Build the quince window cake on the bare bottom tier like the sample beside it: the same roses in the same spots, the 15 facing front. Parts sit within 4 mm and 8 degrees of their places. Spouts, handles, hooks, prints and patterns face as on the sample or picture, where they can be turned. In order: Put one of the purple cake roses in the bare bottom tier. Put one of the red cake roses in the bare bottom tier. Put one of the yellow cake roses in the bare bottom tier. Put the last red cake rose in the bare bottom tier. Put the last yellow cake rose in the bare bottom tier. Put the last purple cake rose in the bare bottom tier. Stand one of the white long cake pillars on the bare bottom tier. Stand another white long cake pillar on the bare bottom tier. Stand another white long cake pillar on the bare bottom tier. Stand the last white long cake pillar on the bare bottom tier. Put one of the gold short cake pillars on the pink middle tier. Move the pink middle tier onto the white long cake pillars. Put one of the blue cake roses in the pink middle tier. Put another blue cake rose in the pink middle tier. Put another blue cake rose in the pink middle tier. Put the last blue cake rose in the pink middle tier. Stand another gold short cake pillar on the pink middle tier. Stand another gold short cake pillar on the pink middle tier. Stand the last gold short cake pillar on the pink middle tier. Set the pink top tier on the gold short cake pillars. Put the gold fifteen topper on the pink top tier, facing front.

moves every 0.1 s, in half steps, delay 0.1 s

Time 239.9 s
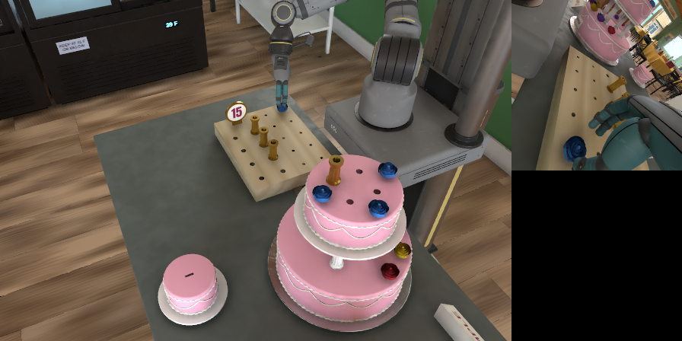C545 R513678503500600501486501401038t513514604i520565606m506565605e588609537

R500514500
R503530499t500503500i500497499m500498500
R501538498t500505500i500494499m500496500
R501534498498500499500t500505500i500495500m500496500
R498522499t500504500i500496500m500496500
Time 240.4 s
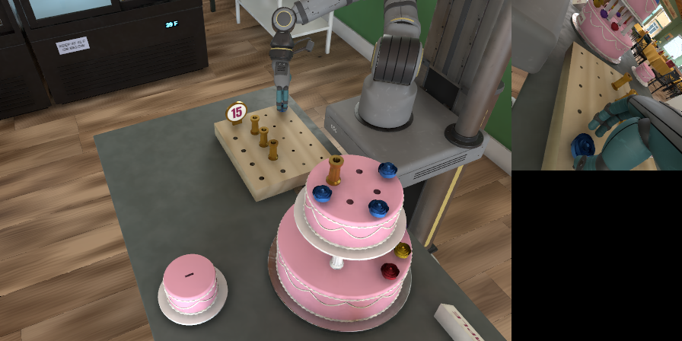C545 R513683503500600500486500401031t513518604i520561605m506562605e587611538

Rt500504500i500496500m500496500
Ri500496500m500496500
Rt500499500i500496500m500496500
Rt500503500i499500500m500499500
R500498500t500509498i499498499m500498499
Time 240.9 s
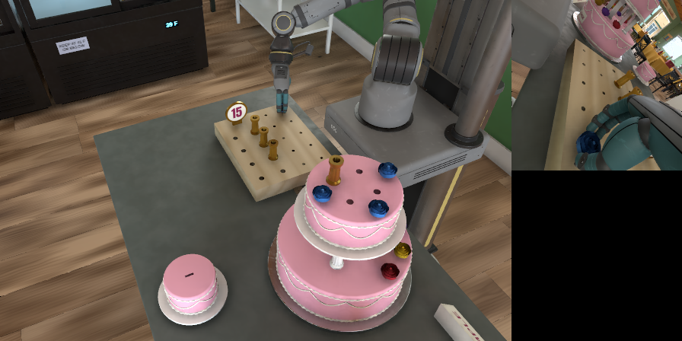C545 R513685503500600500486500401026t513518605i520557605m506558605e587612538

R500488500t501515496i499497499m500496498
R498476499i500495499
R498460499i500493499m499493498
R497448497
R501442483500496500500t501511498
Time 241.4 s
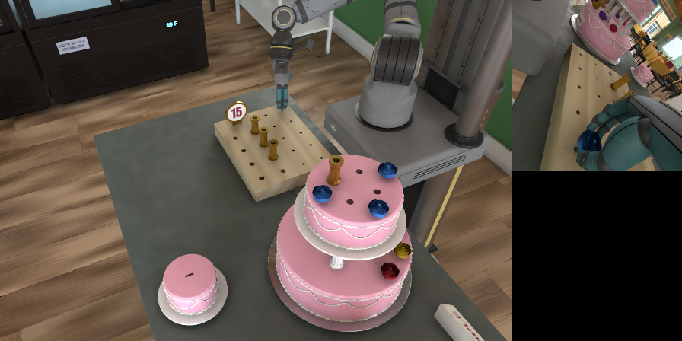C545 R513678503500600500486500401023t513522604i520557605m505559605e588609537

R505438465500490500500m500493498
R509434440500484500500
R511428422500480500500
R515428408500478500500
R516428400500474500500
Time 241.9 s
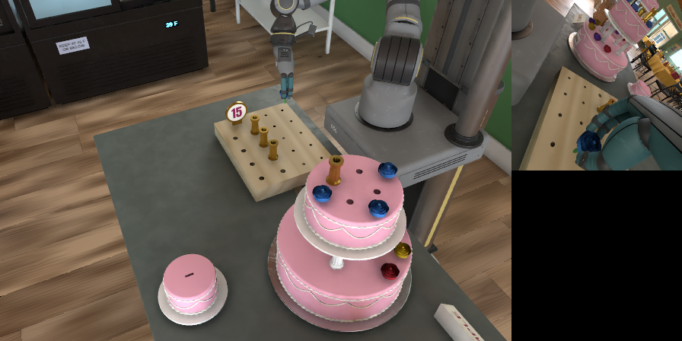C545 R515663490500600500498500400023t513521604i520557605m505558605e588603534

R517432398498472499500
R516434395498472499500
R516436395498472499500
R517438394498470499500e436478487
R517442392498468499500e427478483
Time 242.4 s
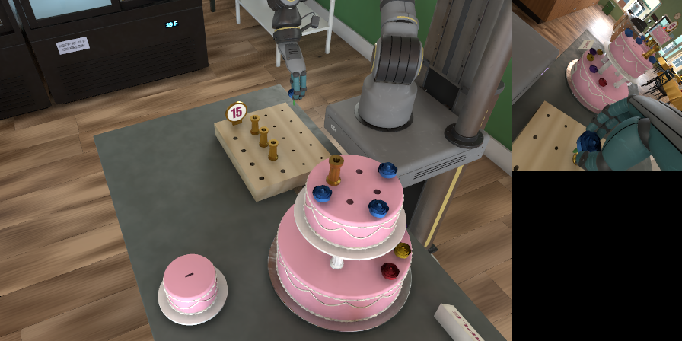C545 R519647466500600501520501402023t513521604i520557605m505558605e577597532

R517444392498468499500e422474474
R518446390498468499500e420468462
R516448389498468499500e419466451
R517450387500470500500e422466439
R517454387500470500500
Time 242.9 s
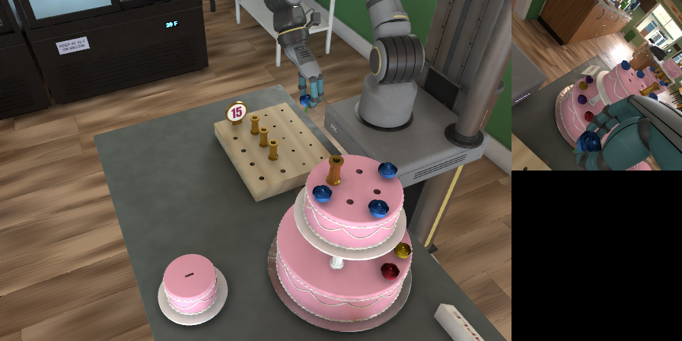C545 R523635441500600501545501410023t513521604i520557605m505558605e559589522

R518456385498470499500
R518458385498470499500
R519462384498472499500
R520466382497474501500
R519472384497476501500
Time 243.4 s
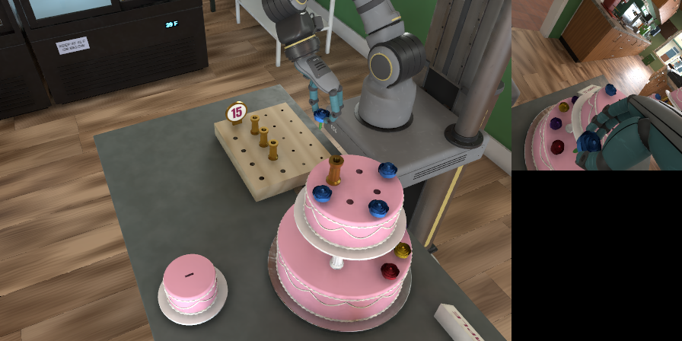C545 R527626414500600501564500423023t513521604i520557605m505558605e544582501

R518480390497480501500
R516492409500484500500
R511504431500488500500
R506506461
R501504483
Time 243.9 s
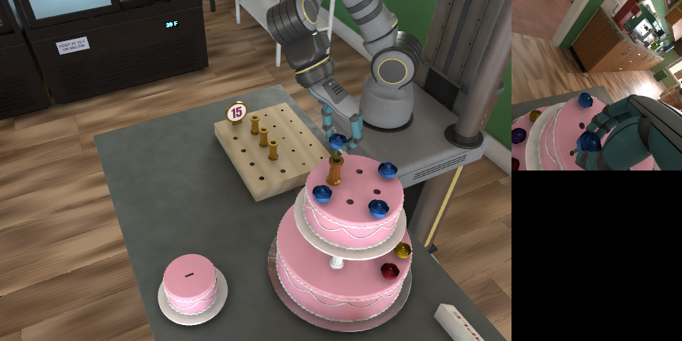C545 R531624395500600501573500432023t513521604i520557605m505558605e537582483

hold
hold
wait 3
R498498504
hold
hold
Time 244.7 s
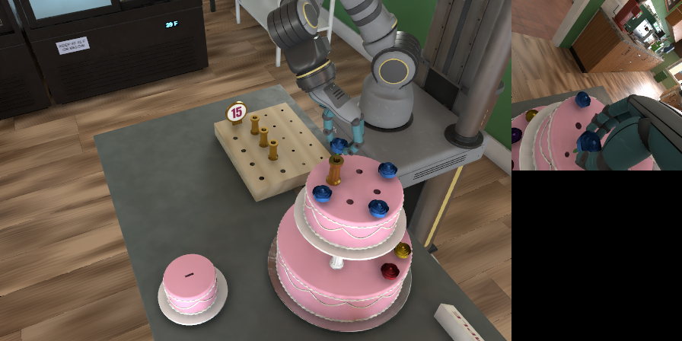C545 R531624394500600500573500431023t513521604i520557605m505558605e537582483

R499500502
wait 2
Rt502515496i498493498
R498504504t502518495i498492498m500492498
R498508505i499491497m500492497
R497510507497500501500t502519494i499490497m500490497
R498510504
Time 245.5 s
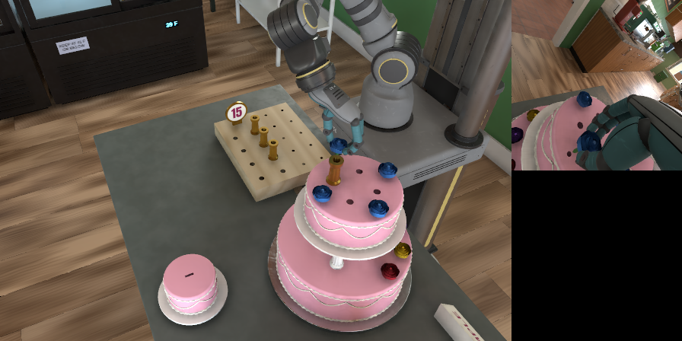C545 R531625395500600500573500431023t513521604i520556605m506558605e537582484

R499512502
R500512500
R499514502
R499514502
R497514501
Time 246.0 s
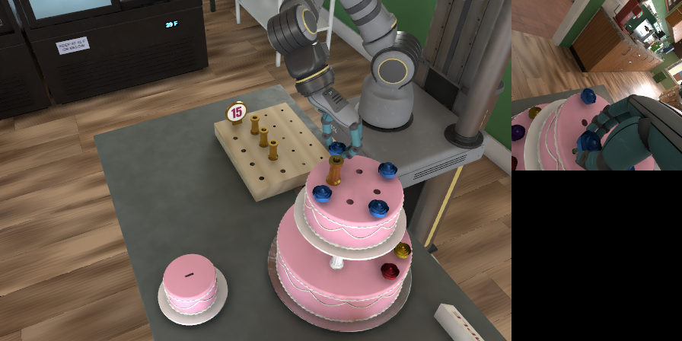C545 R531628395500600499573500431022t513522604i520556605m506558605e537583485

R498514499
R498514499
R499516502
R499516502
R499516502
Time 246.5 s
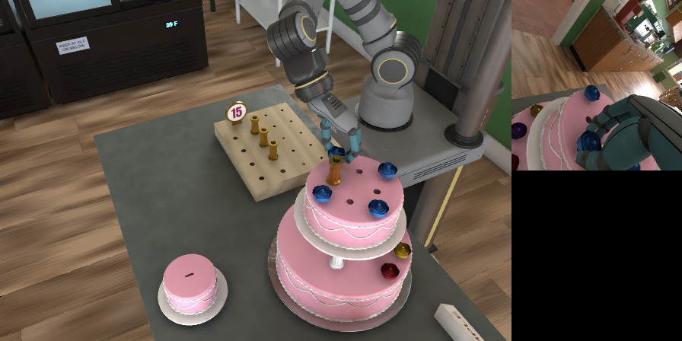C545 R530631395500600499573500431022t513522604i520556605m506558605e536583485

R498514499
R498514499
R500514500
R500498500
hold
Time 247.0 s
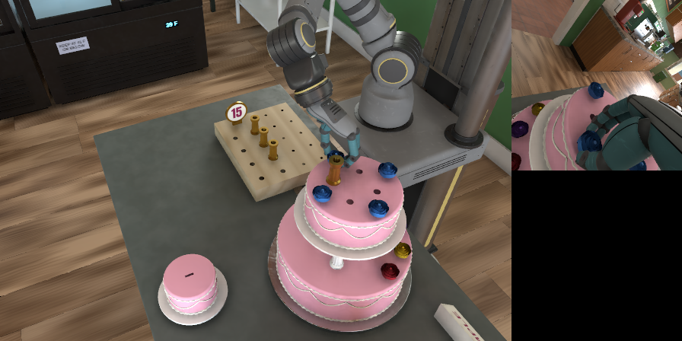C545 R530633395500600499573499431022t513521604i520556605m506557605e536583485

hold
R499500502
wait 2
Rt501515496i499493498m499493498
Rt500505499i500498499m500498499
Rt500499500i500501500m500501500
Rt500499500i500501500
Rt500498500i500502500m500502500
Rt500498500i500502500m500502500
Rt500498500i500502500m500503500
Rt500498500m500502500
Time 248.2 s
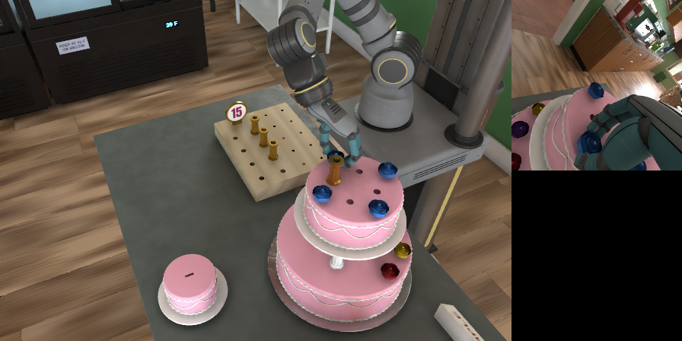C545 R530633395500600499573500431030t513518604i520560605m506561605e536583485

R498496499t500498500i500503500m500502500
R498482499t500496500i500505500m500503500
R498466504503500499500t500499500i500502500m500501500
R491460520503506499500
R481466542501512498500t500501500m500499500
R467484570500522500500
